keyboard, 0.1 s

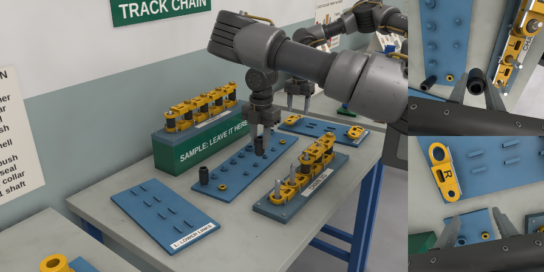R 364 553 1418, 0 100 -1, 78 0 -62, 62. L 151 499 1015, -1 100 1, 76 1 -65, 31. Base. Camera 667, -2 42 91, 100 4 0

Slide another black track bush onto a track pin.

R> d2 f11 w21 L> d22 r1 s10 x31
